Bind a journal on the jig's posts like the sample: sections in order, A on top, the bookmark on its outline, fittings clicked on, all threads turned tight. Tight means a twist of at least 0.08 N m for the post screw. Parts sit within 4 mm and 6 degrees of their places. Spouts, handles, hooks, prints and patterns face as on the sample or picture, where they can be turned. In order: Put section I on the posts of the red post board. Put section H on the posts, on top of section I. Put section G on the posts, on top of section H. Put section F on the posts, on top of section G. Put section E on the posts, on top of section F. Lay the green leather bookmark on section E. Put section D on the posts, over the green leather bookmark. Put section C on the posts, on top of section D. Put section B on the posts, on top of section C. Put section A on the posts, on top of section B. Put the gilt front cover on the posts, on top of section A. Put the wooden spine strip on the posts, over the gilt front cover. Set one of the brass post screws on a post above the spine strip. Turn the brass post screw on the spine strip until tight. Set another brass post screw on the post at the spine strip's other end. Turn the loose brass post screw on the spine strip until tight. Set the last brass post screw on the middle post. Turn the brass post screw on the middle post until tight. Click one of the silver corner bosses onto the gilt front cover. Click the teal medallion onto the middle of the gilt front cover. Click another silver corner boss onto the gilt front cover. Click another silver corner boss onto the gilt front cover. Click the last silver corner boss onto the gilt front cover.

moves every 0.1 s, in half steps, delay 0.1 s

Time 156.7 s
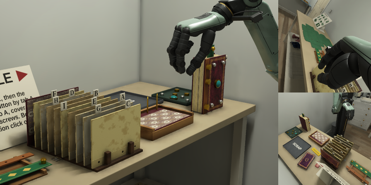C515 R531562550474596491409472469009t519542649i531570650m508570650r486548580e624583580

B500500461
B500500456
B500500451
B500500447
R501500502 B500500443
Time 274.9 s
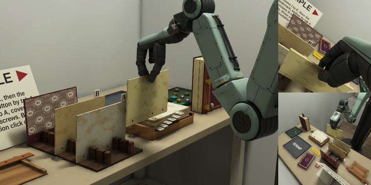C515 R510578592490599507423488562000t520547648i531565650m509565650r486551568e574589527

R561496571507502505500
R547496552513502515500
R533496532521500524500
R521498516523500527500
R515502508523502527500
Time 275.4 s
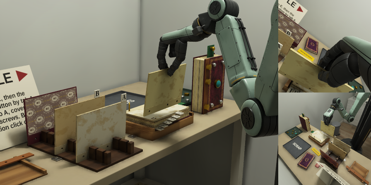C515 R525576610477596518426471560000t520547648i531565650m509565650r486551567e584591525

R512506508523502527500
R511508509525500529500
R511512509525500529500
R511514509523500527500
R509518511523500527500
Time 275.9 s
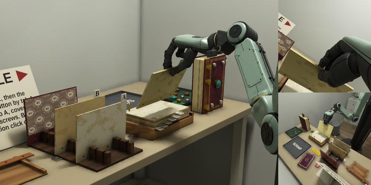C515 R527577613455582536436443551000t520547648i531565650m509565650r486551567e589594509

R507520515522500529500
R506522516522500529500
R505522515522500526500
R503522513521502524500
R500522513517500523500
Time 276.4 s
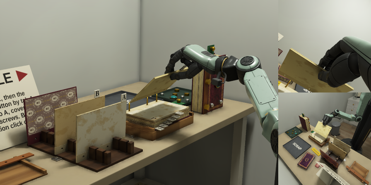C515 R528582617436556552456417535000t520547648i531565650m509565650r486551567e591594497

R499522514517500523500
R499522517518500521500
R499524517518500521500
R497526518520500523500
R496528520518500521500
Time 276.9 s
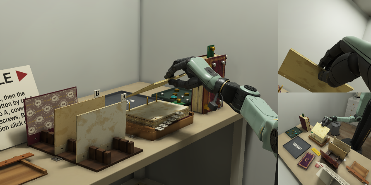C515 R528587622427535559473406522000t520547648i531565650m509565650r486551567e591594500

R498530520514500517500
R502532517510500512500
R502520509
hold
hold
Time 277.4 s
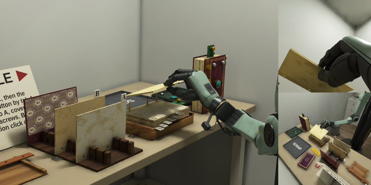C515 R528594626424517562487401511000t520547648i531565650m509565650r486551567e590594509

R500500500
hold
R500506500500500503500
R503514497504500507500
R503522497506500510500
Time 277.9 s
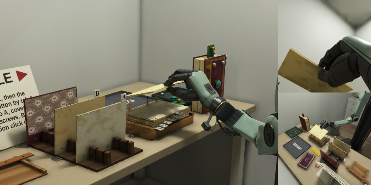C515 R528595626423517562487401511000t520547648i531565650m509565650r486551567e590594509

R503524497506502510500
R502524499506502510500
R503526497506500510500
R502524499505500509500
R502524499504500507500
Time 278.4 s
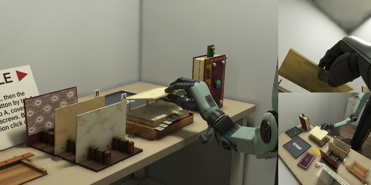C515 R529601625423505564497400505000t520547648i531565650m509565650r486551567e589593514

R502524499504500505500
R500520500
R500518500501500502500
R500516500
R500514500
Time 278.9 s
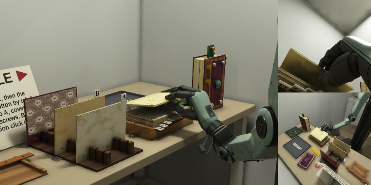C515 R529607625423500564502400502000t520547648i531565650m509565650r486551567e588592520

hold
hold
hold
Rt502513496i498494498m499494498
Rt500499500i500499500m500499500
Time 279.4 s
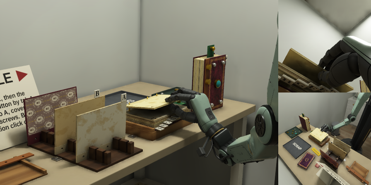C515 R529608625423500564502400502000t520547648i531565650m509565650r486551567e587592521

Ri500501500m500501500
R500500500
Rt500500499i500501499m500501499
Ri500501500m500501500
Rt500498500i500503500m500503500
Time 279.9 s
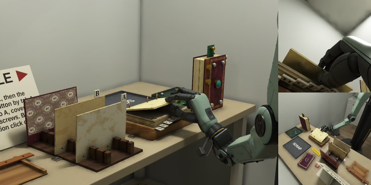C515 R529608625423500564502400502004t520544648i532566650m509567650r486551567e587592522

Rt500498500
Rt500498500
hold
R500502500499500498500
R502504499498500494500
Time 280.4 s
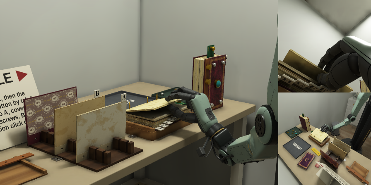C515 R529608625423500564502400502010t519541648i532569650m509570650r486551567e587592522

R503506497495498488500
R503506497494498487500
R502502499491500487500
R499500498489500484500t501500500
R502498496487500482500
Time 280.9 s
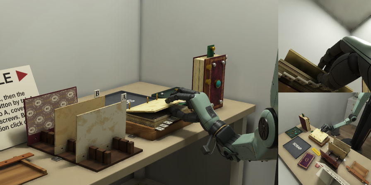C515 R529610625423513563490401509009t520541648i532569650m509570650r486551567e589593514

R506496495487500485500
R513498491490500488500t500501500
R521500485493502492500
R518488484493500492500
R508466488490500488500
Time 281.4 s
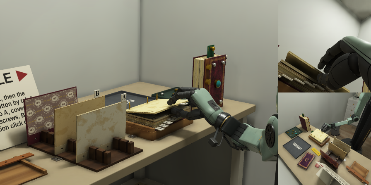C515 R532611623426528561479404518009t520541648i532569650m509570650r486551567e590594506

R503452492484500482500i500501500m500501499r500498505
R491452489483500480500t499500500m499501499r500497507
R477456485486500480500i499501500m499501500r500497508
R466460482487500482500r500499507
R463462482486500483500r500500505
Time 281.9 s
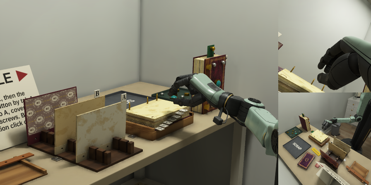C515 R531601619432547556463412530009t520542648i531570650m508571650r486548574e591594497

R460464481486500483500r500501504
R459468480487500485500
R457468481487500485500
R457468481486500483500
R455468481486500483500
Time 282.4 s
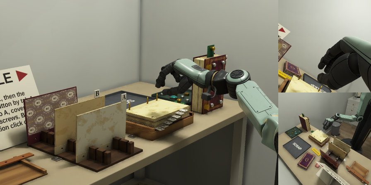C515 R519591613442566548449425542010t519542648i531570650m508571650r486549580e592594496

R453470479486500483500
R453468479486500483500
R445468476483498480500
R430468470482498479500
R419474467480500477500
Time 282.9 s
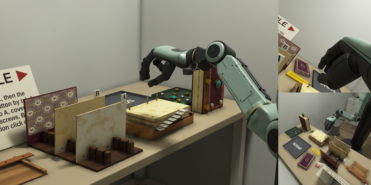C515 R505583606455581537437442551010t519542648i531570650m508571650r486549580e587594508

R411484460482500479500
R407492459485500479500
R404498458485500479500
R403500457483500480500
R403502457484500482500
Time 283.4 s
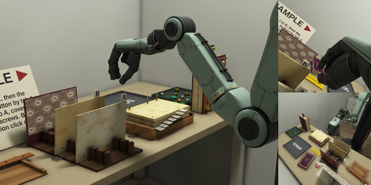C515 R481580595474594522428465560010t519542648i531570650m508571650r486549580e568589522

R405502460484498482500
R409502462484498482500
R429508469488500486500
R459520483493500492500
R485524492
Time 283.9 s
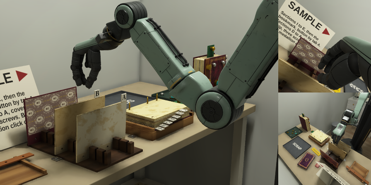C515 R458583584489599510424486563010t519542648i531570650m508571650r486549580e549582527

R499514498
hold
hold
hold
R500512500
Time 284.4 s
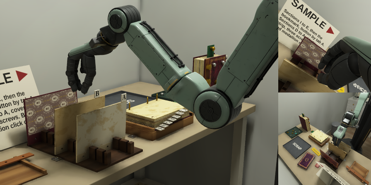C515 R457585584489599509423486563010t519542648i531570650m508571650r486549580e550582527

R502524499498500501500
R502532499
R503534500
R502534499
R500530500
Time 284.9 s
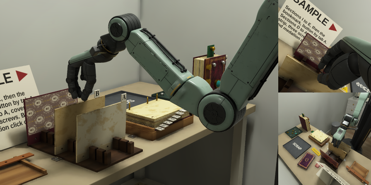C515 R458592584489599509423486563010t519542648i531570650m508571650r486549580e553584525

R502526499
R502520499
R500512500
hold
hold
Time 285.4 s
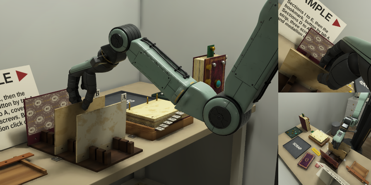C515 R458598584489599509423486563010t519542648i531570650m508571650r486549580e555585523

hold
Rt500502501i500496500m500496500
Rt500503501i500495500m500495500
Rt500504500i500495500m500494500
Rt500506500i500499500m500499500
R502500499t500506499m500500499
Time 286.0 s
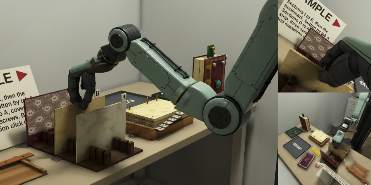C515 R458598584489599509423486563003t520545649i531567650m508567651r486549580e555585524

Rt500505498i499496499m500496498
R500490500t501513495i498490497m499490496r500500497
R497472503499498498500t502521491i497486494m499486493r500500496
R495452504497498497500t503523490i497486494m498486493
R497440505497500497500t503524490r500500497
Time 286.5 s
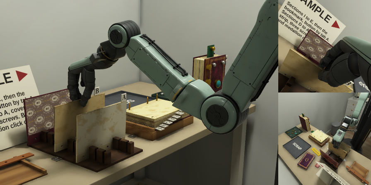C515 R457593584490599508423487562000t519547648i530565650m508565650r487549576e552583526

R506430516r500500497
R520422533i498487495m500487494r500500497
R537426550r500501497
R549436563500500500500r500501497
R558454574
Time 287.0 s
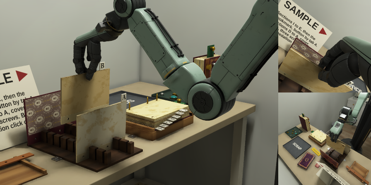C515 R464573594490599507423488563000t519547648i531565650m509565650r486550572e547578536

R566478580r500501497
R569492583
R570496585
R568496586r500501498
R568496586
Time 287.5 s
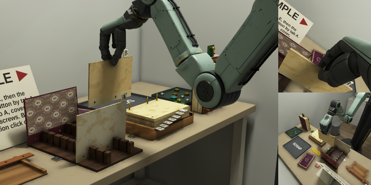C515 R483570617490599507423488562000t520547648i531565650m509565650r486551568e554575549

R568496573505502503500
R571498555512502511500
R566502528517500520500
R555504503522500526500
R546508487523500527500
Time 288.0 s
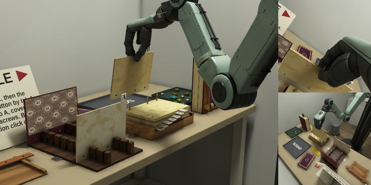C515 R499570630480597516425474561000t520547648i531565650m509565650r486551567e564578550

R544512484523500527500
R542516485523500530500
R541518486523500530500
R541520486525500529500
R538524486523500527500
